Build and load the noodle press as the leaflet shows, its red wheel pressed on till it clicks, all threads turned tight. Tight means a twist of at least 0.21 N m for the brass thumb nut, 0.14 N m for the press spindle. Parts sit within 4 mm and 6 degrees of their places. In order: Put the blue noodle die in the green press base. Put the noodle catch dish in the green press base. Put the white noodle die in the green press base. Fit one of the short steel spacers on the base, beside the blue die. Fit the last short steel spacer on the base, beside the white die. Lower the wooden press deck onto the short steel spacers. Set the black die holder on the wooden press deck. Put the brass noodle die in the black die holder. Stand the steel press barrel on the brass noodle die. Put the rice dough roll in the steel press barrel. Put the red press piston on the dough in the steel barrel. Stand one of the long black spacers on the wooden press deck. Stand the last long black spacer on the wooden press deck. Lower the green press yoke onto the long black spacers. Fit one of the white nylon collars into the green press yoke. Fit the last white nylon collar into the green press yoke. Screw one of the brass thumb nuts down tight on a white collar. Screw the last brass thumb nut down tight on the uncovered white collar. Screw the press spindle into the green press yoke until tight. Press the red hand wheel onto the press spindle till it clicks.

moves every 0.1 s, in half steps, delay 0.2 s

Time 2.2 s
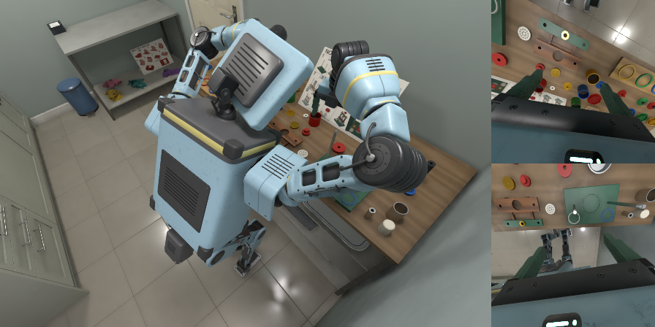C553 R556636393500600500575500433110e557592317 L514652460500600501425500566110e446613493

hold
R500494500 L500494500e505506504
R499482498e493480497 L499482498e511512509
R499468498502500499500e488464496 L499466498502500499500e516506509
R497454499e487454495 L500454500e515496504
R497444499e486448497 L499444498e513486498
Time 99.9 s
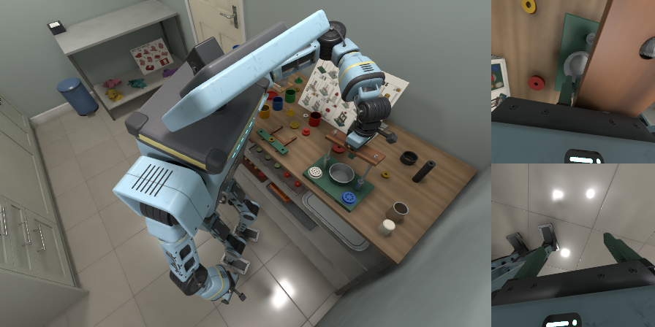C553 R453833300501600500462500407110e434704293 L583681388499600498423498436007e564606461

L500520500
L500510500
hold
hold
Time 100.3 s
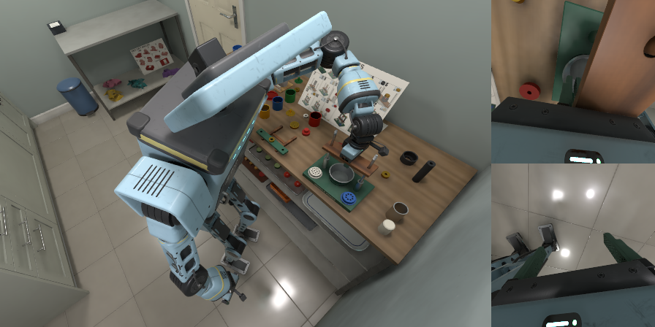C553 R454833300501600500462500408110e434704292 L583693388500600500423500436006e566612459

hold
L499500498500500500509
Le499492498
L500494500
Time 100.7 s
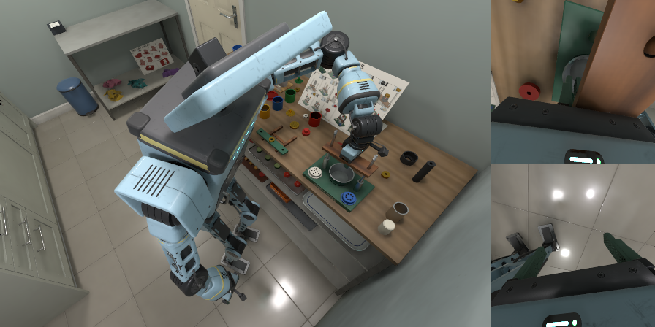C553 R454833300501600500462500407110e434704293 L583693388500600500423500437006e566612459

L500488500500500500509
L500488500
L500486500
L500486500
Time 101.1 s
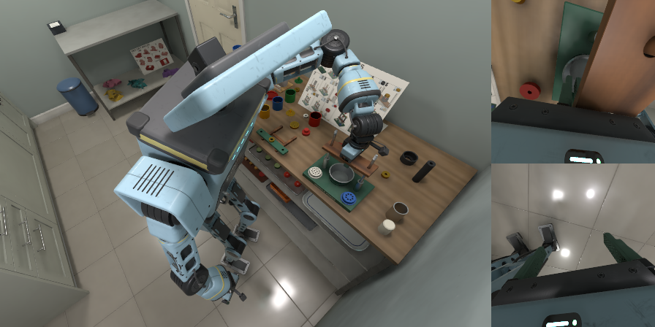C553 R454833300501600500462500407110e434704293 L583691388500600500423500437007e566610458

L500486500
L500486500
L500486500
L500492500
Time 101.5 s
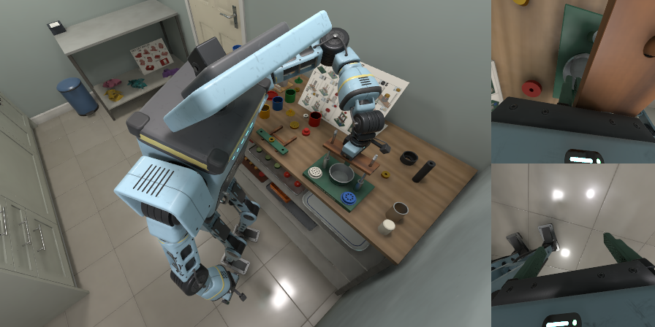C553 R454833300501600500462500407110e434704293 L583688388500600500423500437007e565609459

hold
hold
L500510500
L500520500
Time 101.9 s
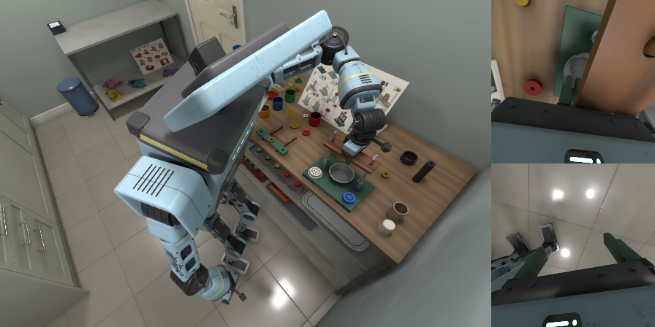C553 R454833300500600500462500407110e434704293 L583687388500600500423500437007e565608459

L500524500
L500524500
L498524501
L500522500
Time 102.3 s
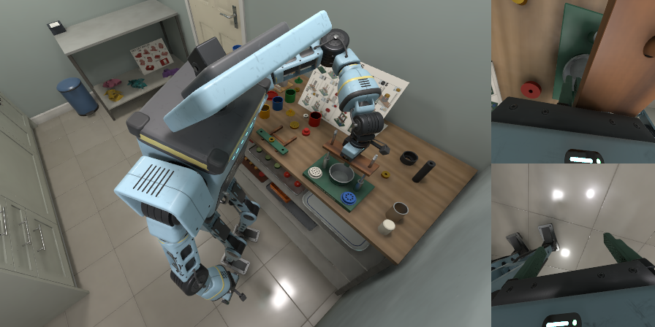C553 R454833300500600500462500407110e434704293 L584691388500600500423500437007e566610459

L500522500
L500522500
L500512500
hold
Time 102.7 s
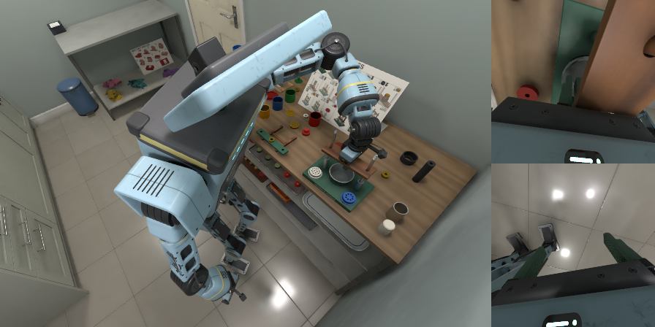C553 R454833300500600500462500407110e434704293 L583696388500600500423500437007e566612458

hold
L502498503504500495509
L506498505508500490500
L506496505509500489500
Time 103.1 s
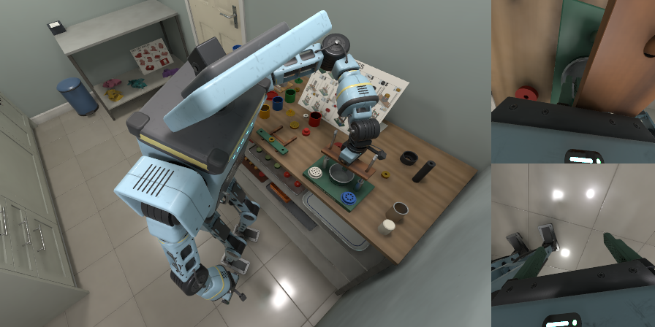C553 R454833300500600500462500407110e434704293 L584697388500600500423500437007e567613458

L506494505509500489500e502482482
L505492504509502492500
L501488502507502495500
L499484498503500498509
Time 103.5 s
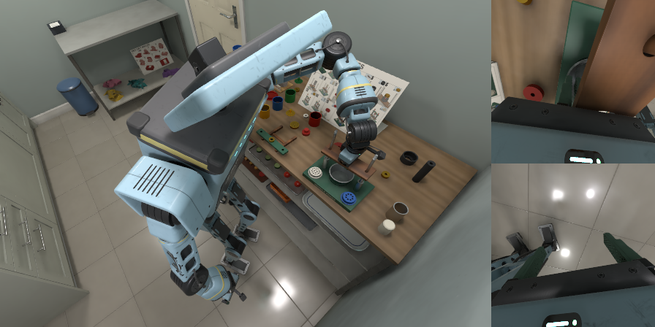C553 R454833300500600500462500407110e434704293 L585696390509599507423511437007e567611455

L498484497
L498482497
L498480497
L498478497
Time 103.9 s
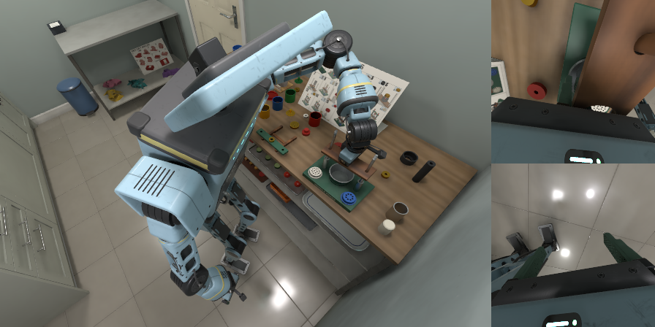C553 R454833300500600500462500408110e434704293 L585694390510599509424513437007e567609454

L496482498
hold
L499494498
hold
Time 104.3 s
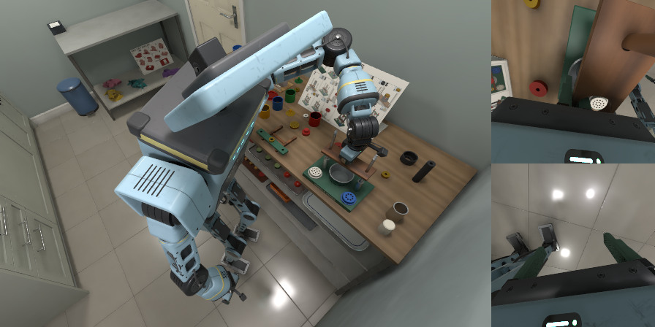C553 R454833300500600500462500408110e434704293 L585690389510599509424513437007e566607455

hold
L496490498
L496480498
L497476495
L497474495
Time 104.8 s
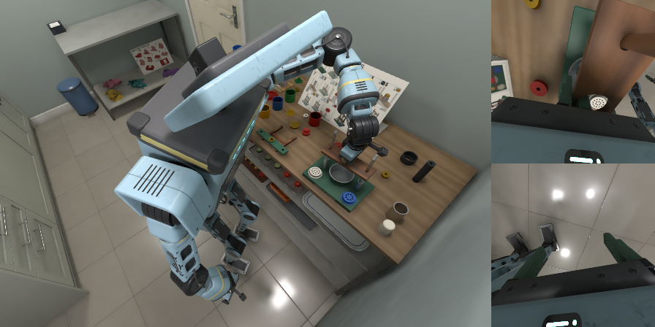C553 R454833300500600500462500407110e434704293 L585690389510599509424513437007e566607455

L497476495
L495476496
L495476496
L496476498
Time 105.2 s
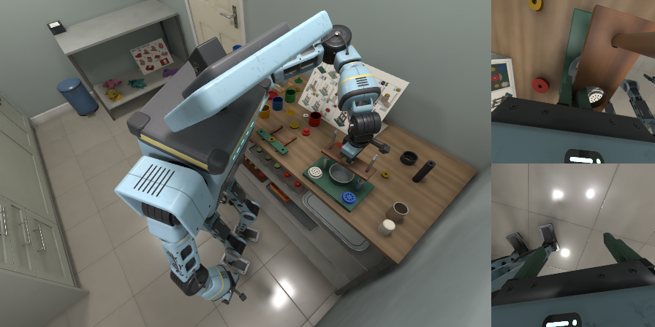C553 R454833300500600500462500407110e434704293 L584685389510599509424513437007e566605455

hold
L498492497
hold
hold
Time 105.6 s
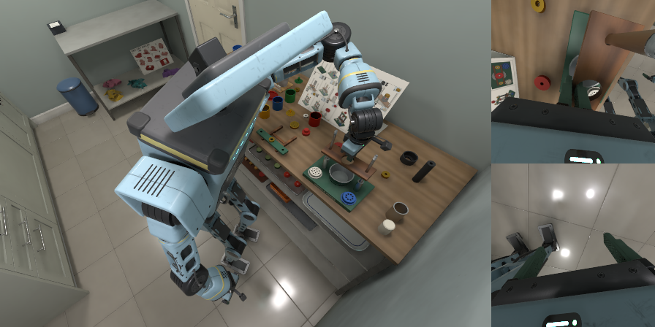C553 R454833300500600500462500408110e434704293 L584681388510599509424514437007e565603456

L499498498500502500505
L499498498498502501500
L496500498497500507500
L496502498496502512500
L496504498496502515500
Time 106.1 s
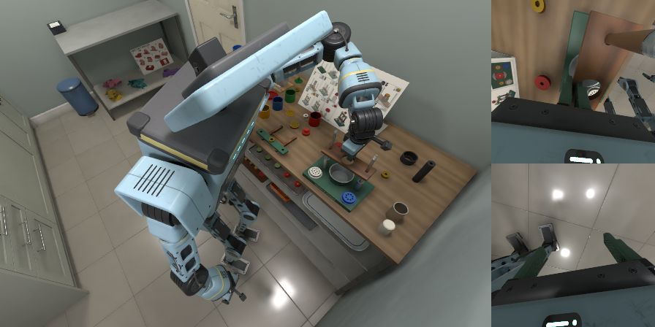C553 R454833300500600500462500407110e434704293 L584681388510599509423513437006e565603456

L496504498497500514500
L496506498498500511500
L497510499498502508500
L497514499
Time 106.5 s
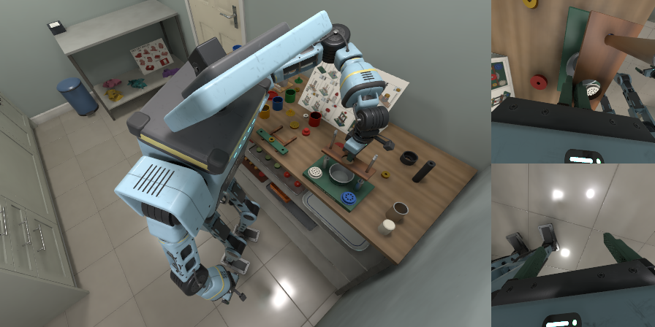C553 R454833300500600500462500407110e434704293 L584681388501600506422504437006e565605457

L497516499
L497514499
L497514499
L497510499
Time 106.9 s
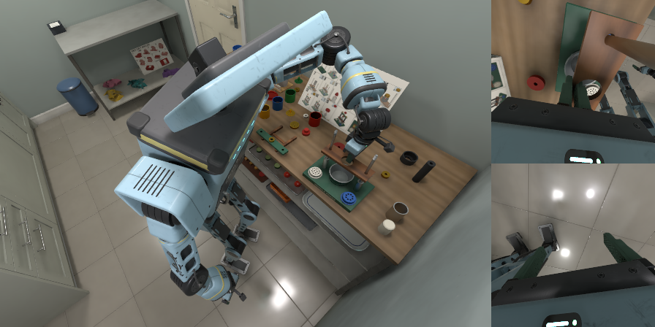C553 R454833300500600500462500407110e434704293 L583684388497600505422501437006e566607457

hold
hold
L499512498e501498494
L499522498
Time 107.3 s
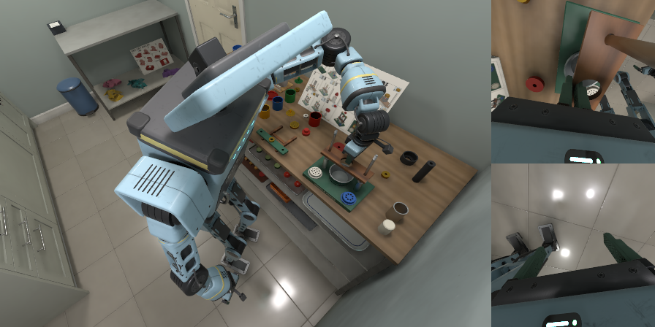C553 R454833300500600500462500407110e434704293 L583686388497600505422501437006e566608456

L497524499
L498524501
L497524499
L499524498501500502500
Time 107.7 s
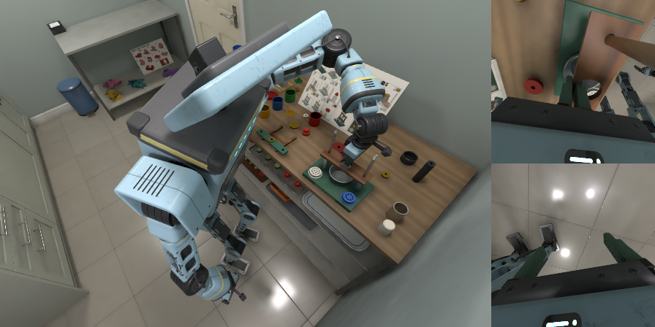C553 R454833300500600500462500407110e434704293 L583689388497600506422501437006e566609455

L499520498
L500516500
L498510501
hold
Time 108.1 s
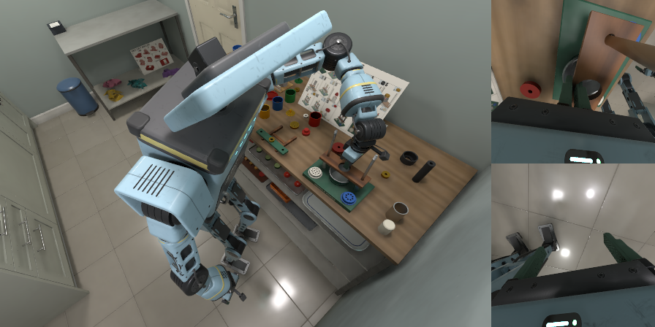C553 R454833300500600500462500407110e434704293 L583694388496600506422501437006e567611454

hold
L498502501500502500515
hold
hold
hold
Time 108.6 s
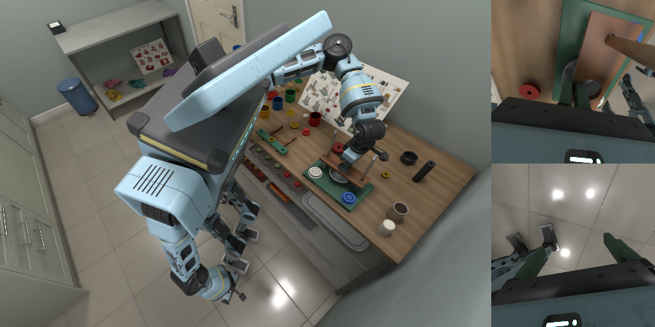C553 R454833300500600500462500407110e434704293 L583695388496600506422501437007e567612454

L504486499
L510462500499498498500
L535456508495494493500
L572472516491486487500
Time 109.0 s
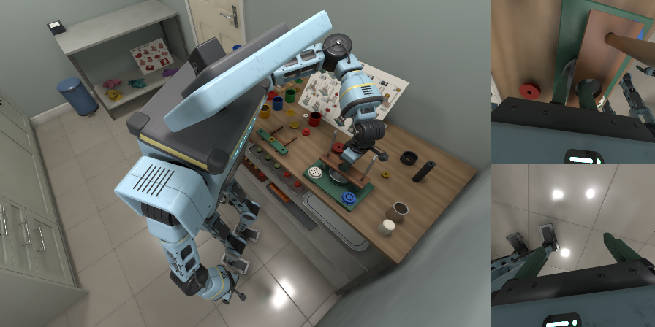C553 R454833300500600500462500407110e434704293 L584694388496600506422501438021e567611454

L602492524489482484500
L609500524486482483500e495506518
L609502524485480481500
L608500523486480480500
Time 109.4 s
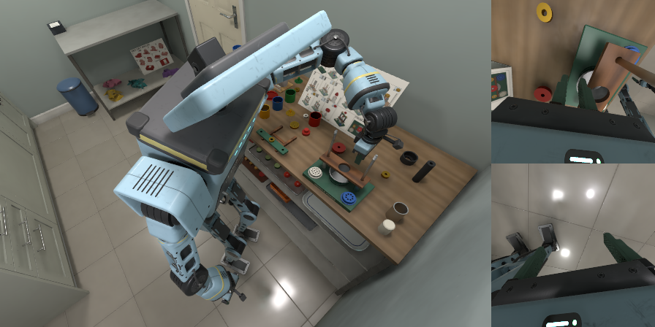C553 R454833300501600500462500407110e434704293 L597688391504600500428503431021e566610459

L608502523486480480500
L609502524486482480500
L610504526486480480500
L609506524486480480500
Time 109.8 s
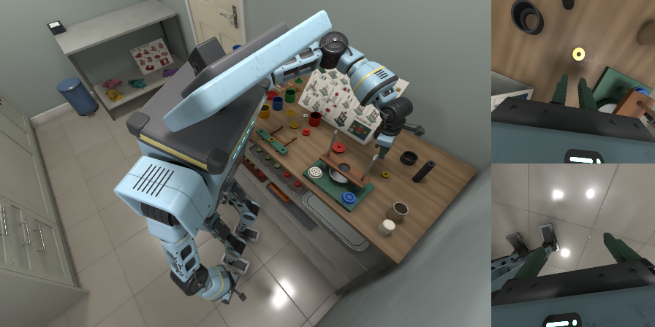C553 R454833300500600500462500407110e434704293 L621688396518598490439504421021e566613460

L607510521485480479500
L601516520485480479500
L582524516486482480500
L551530511490486482500
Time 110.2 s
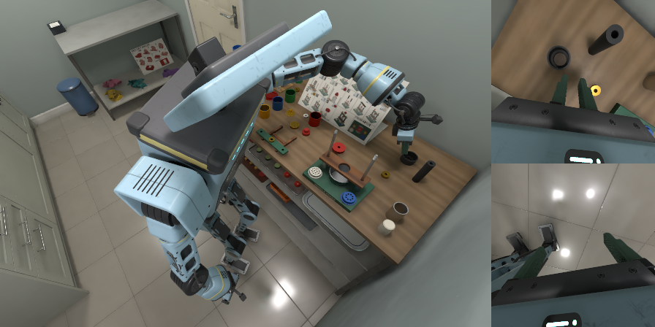C553 R454833300500600500462500407110e434704293 L645689402534593484452502412021e568620456

L524526503495490489500
hold
L502502499
Le502492499
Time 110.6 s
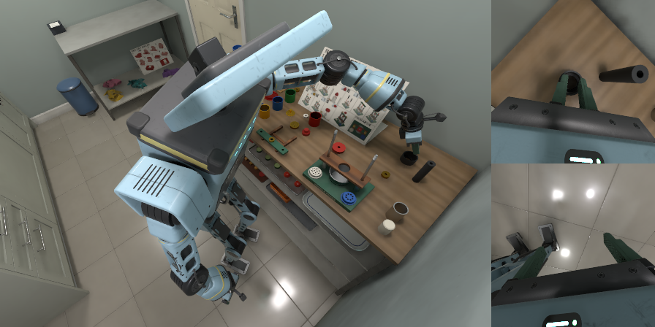C553 R454833300500600500462500407110e434704293 L658694404546587482462500407021e569626453

hold
hold
hold
hold
